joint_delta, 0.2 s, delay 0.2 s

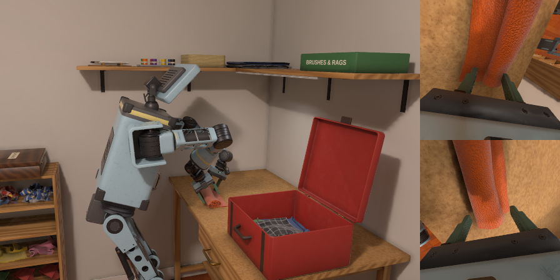R joints 114 -6 -130 109 -127 68 42, 392 26 50, 48 -1 -88, 88 -1 48, 85. L joints 104 29 -118 78 112 -78 -48, 445 209 39, -44 0 -90, -90 1 44, 54. Torso joints 465. Base. Camera -142 -1782 767, 27 94 -21, 96 -28 2

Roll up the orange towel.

R470485485504433552547492 L496498499496500501497500 T501
